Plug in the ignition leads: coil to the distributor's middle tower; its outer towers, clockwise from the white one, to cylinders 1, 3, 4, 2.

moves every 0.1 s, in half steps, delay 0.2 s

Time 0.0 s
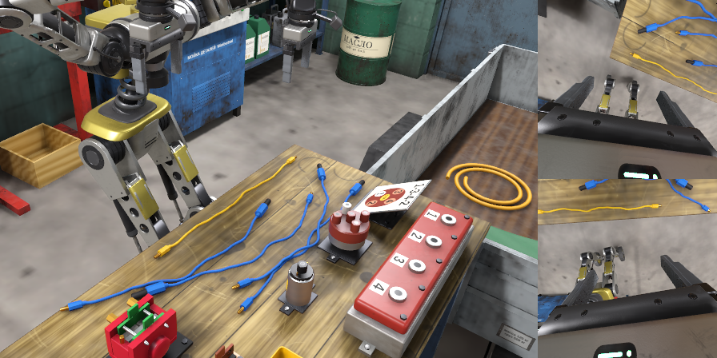C535 R450614494500600500457500410110e381578495 L525633561500600500457500410110e516592631

hold
B500500496
B501500487
B501500475
R498500499 L499500497 B502500462
B503500450
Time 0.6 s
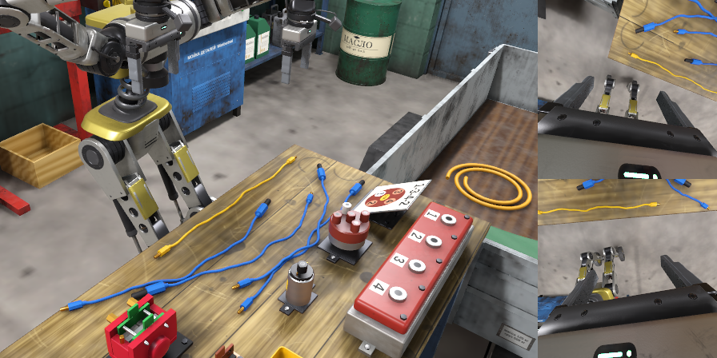C535 R448614493500600500455500411110e379578496 L524633558500600500455500411110e516592630

R498500499 B503500440
B503500432
R498500499 L498500499 B504500427
B505500424
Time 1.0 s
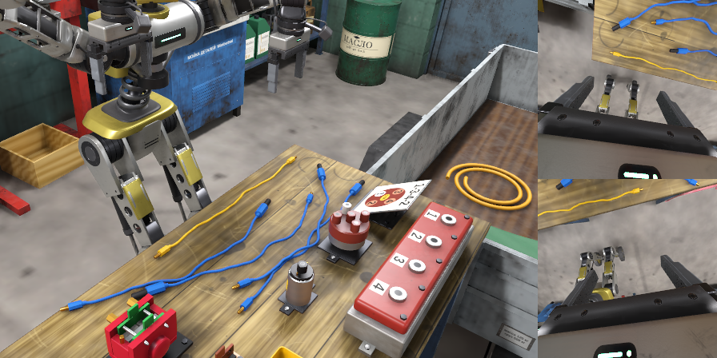C535 R434614489500600500444500417110e365579501 L518633544500600500444500417110e520592615

B504499422
B504499423
R497500501 B504500427
B504500433
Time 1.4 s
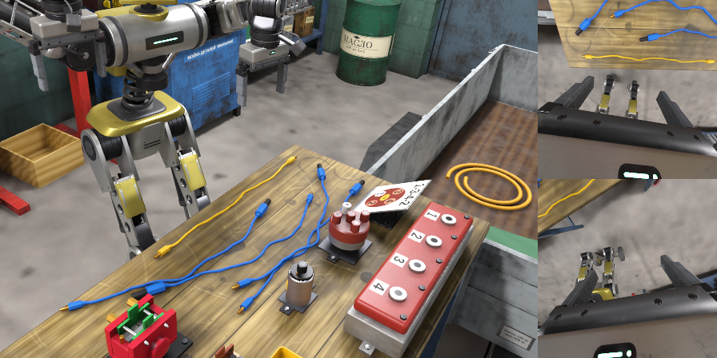C535 R409614487500600500427500432110e345579514 L503633522500600500427500432110e521592591

B503500440
B502500449
B502500461
L502500501 B502500474
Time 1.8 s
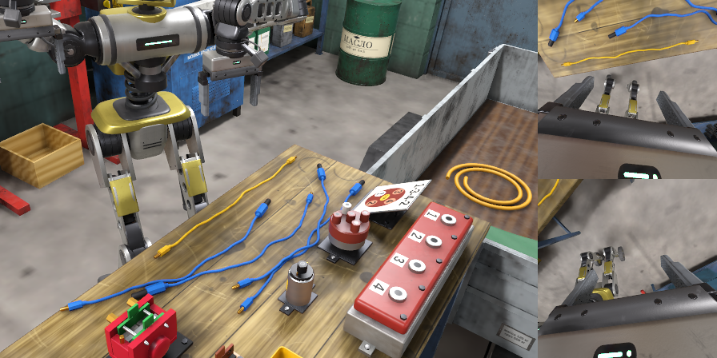C535 R384614491500600500414500449110e329579530 L484633504500600500414500449110e517592569

R504500500 B501500486
R505500498 L504500502 B504500498
B513500509
B527500517
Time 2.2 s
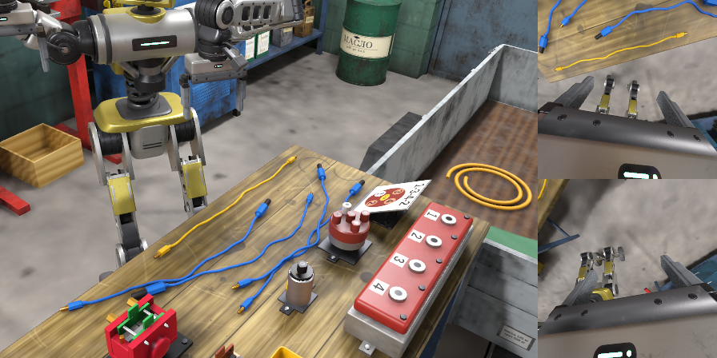C535 R377614493500600500410500455110e324579537 L477633499500600500410500456110e514592560

B541501524
B552501529
B559502534
L503500499 B563502536
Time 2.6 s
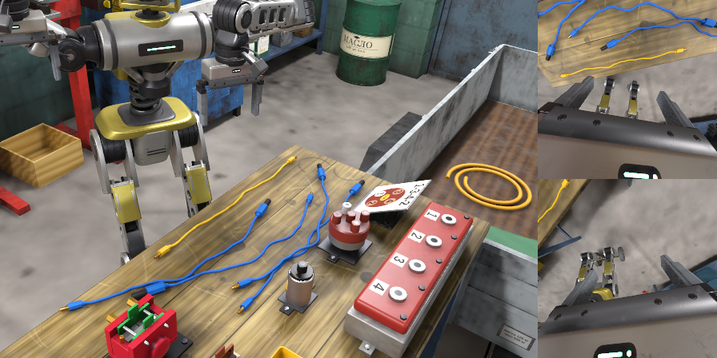C535 R387614483500600500413500452110e331578524 L486633494500600500413500452110e521592556

B563502537
B560502536
L499500502 B555502533
B546501527
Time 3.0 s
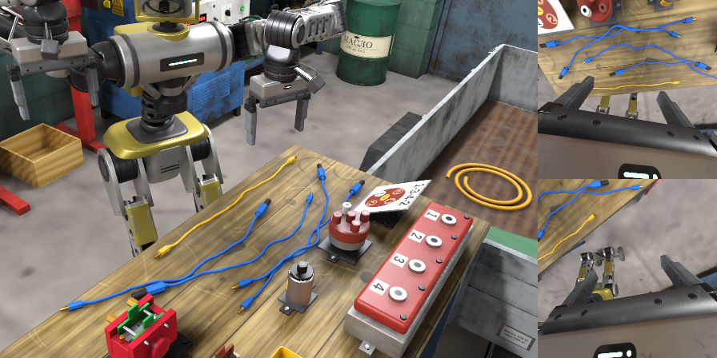C535 R416614454500600500419500442110e353578493 L514633476500600500419500442110e538592544

B534501520
B521500513
R496498505 L495498502
hold
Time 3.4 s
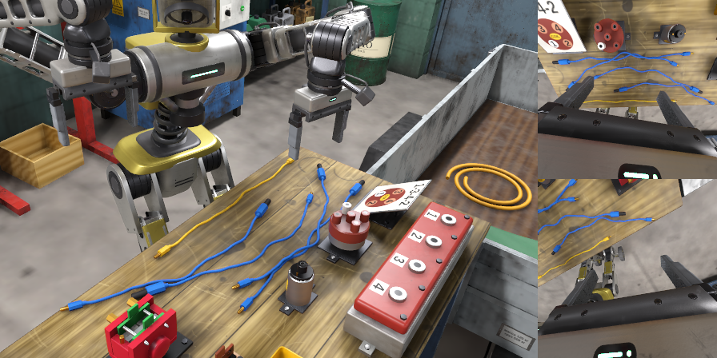C535 R435614439500600500423500436110e372578470 L531633468500600500423500436110e552592536

hold
hold
hold
hold
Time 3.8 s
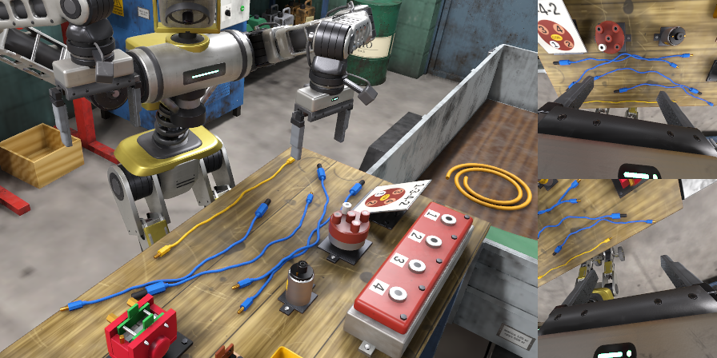C535 R436614438500600500424500435110e374578468 L532633468500600500424500435110e553592535

hold
hold
L496502498499498502500
L486504496497496507500
L472508495496492514500e503502503
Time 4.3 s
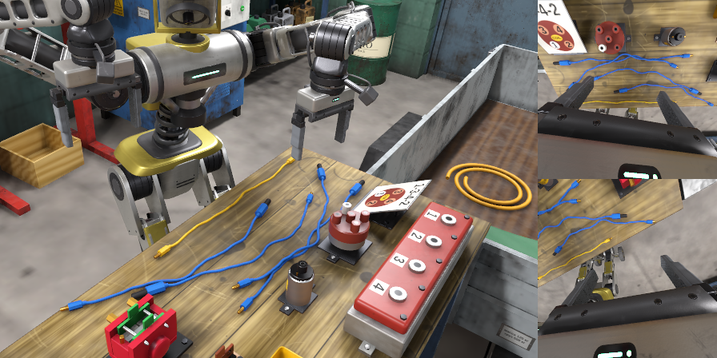C535 R437614438500600500424500435110e374579468 L532633468500600500424500435110e553592535

L456510492495488522500e503500503
L440510492494482530500e505500504
L428508491495476537500e508504508
L415502490498470545500e509506508
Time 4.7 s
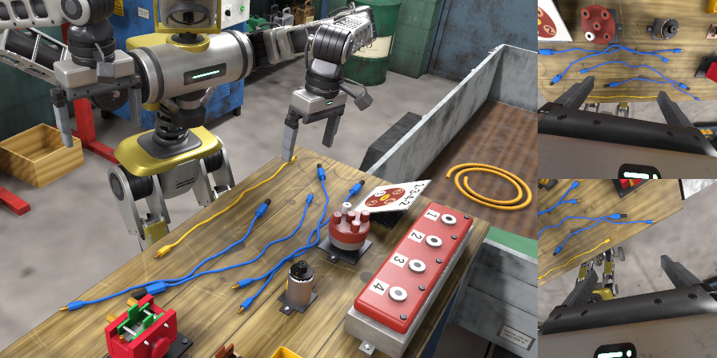C535 R437614438500600500424500435110e374579468 L526634466490600497428491431110e554592536

L406496490501462553500e511506509
L399486492507456560500e512506512
L397476491515450567500e514508513
L401464488523442573500e514510513
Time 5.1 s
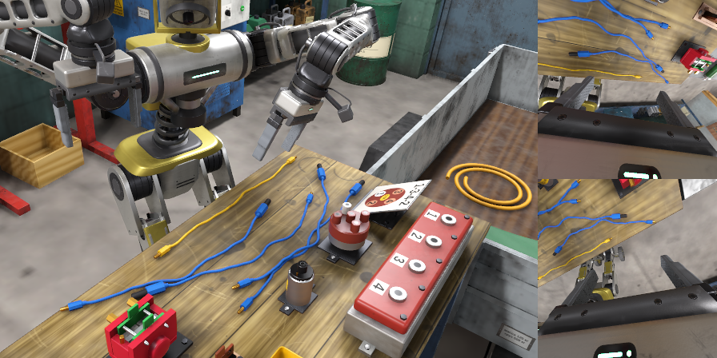C535 R437614438500600500424500435110e374578468 L509635465461592490451470418110e555593537

L410452486534436578500e515510515
L424444480543434582500e515510515
L442442473553430584500e515510515
L465448465563428586500e517512516
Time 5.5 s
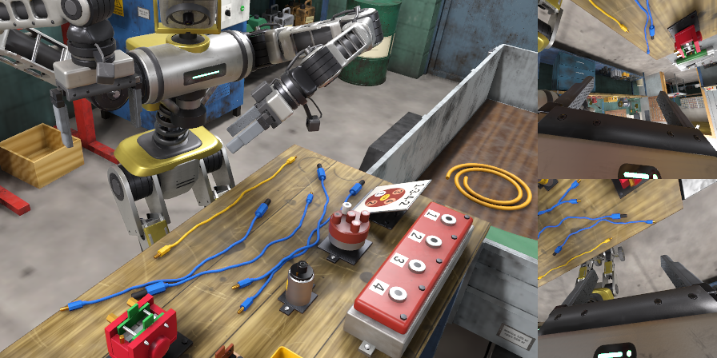C535 R437614438500600500424500435110e374579468 L486626462423560477512479403110e558595540

L489458460572428587500e517514516
L513476455579428586500e515512515
L530498456583428585500e514512517
L544520458585428582500
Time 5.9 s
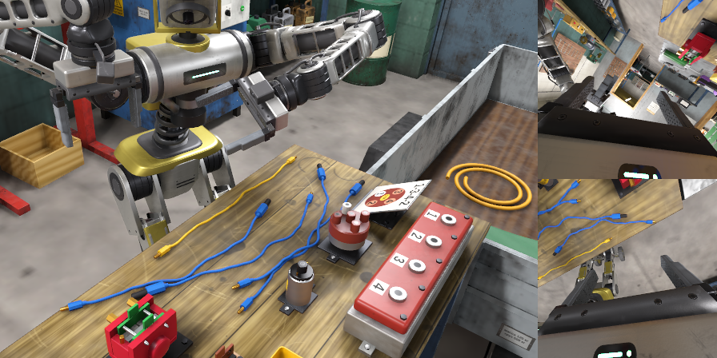C535 R437614438500600500424500435110e374578468 L480616454415524453553546428110e561596543

L554544466585430576500
L559566479583432570500
L560582497581434565500
L558592512577438559500
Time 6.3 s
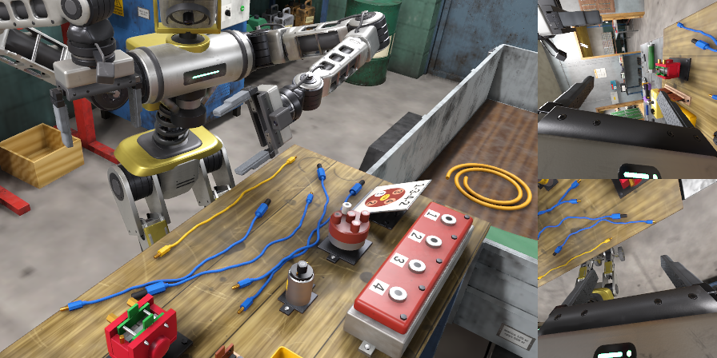C535 R437614438500600500424500435110e374579468 L488621447433518428535593491110e564598546

L551594524572442550500
L543594536565446541500
L536586544558452533500e509510510
L530578547551458528500
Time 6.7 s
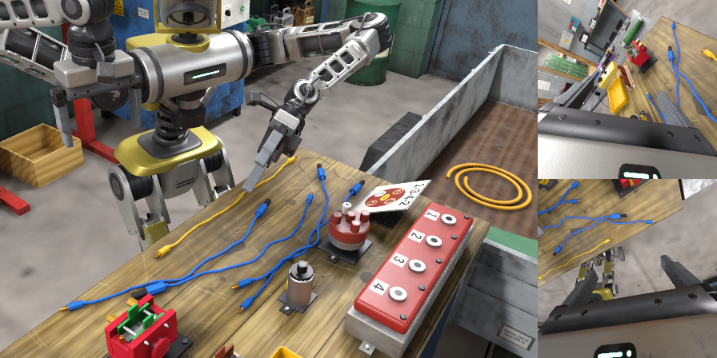C535 R437614438500600500424500435110e374579468 L500639449457539418483585550110e566600549

L523562543543464521500
L517548538533472514500
L510532528522482509500
L506518518513490505500
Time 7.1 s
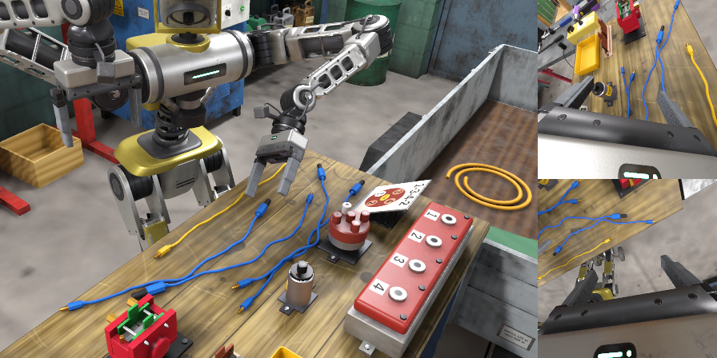C535 R437614438500600500424500435110e374579468 L507657459473564428446552566110e568602551

L502506505
L500502500
hold
hold
